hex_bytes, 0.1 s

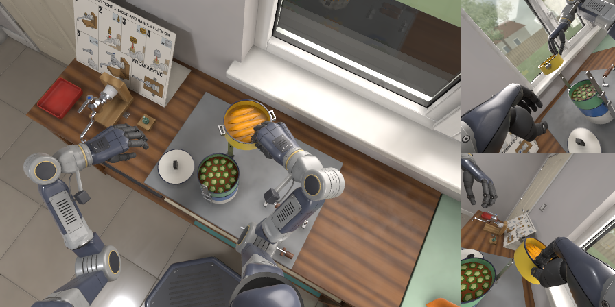R 79 834 327, -25 91 35, -51 -42 75, 0, tips 16 40 124, 20 53 126, 5 51 125, -12 55 121, -27 50 108. L -244 869 316, 38 89 24, -75 45 -48, 29, tips 15 -25 124, 21 -69 126, 4 -69 125, -12 -70 121, -27 -71 109. Base. Camera 1175, 1 94 33, 100 -1 0

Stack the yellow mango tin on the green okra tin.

86F7F37EB7FA866738FF5800800800800800800800800800800800800800800800800800800800800800B1F800800800800800800800800800800800800800800800800800800
